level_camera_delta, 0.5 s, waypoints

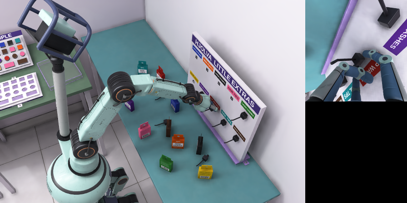R 282 1250 999, 55 79 26, 72 -61 34, 40, tips 0 29 102, 24 13 148, -24 13 147. Base. Camera 2231, -2 76 64, 100 2 0

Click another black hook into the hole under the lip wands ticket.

R486494493501500500503t500500500i500502498m499502499 B500500500
